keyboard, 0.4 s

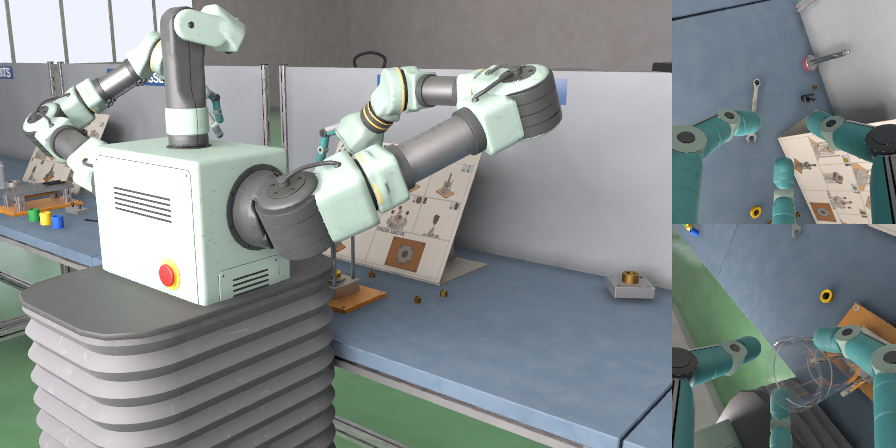R -17 245 1407, -55 68 49, 51 73 -45, 52, tips 0 -29 145, 34 15 146, -33 15 146. L -298 195 1744, 36 75 56, 40 -67 63, 42, tips 0 29 147, 26 -15 147, -25 -14 147. Base. Camera 504, 0 24 97, 100 2 0

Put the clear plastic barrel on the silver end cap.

R> f33 x15 L> x1
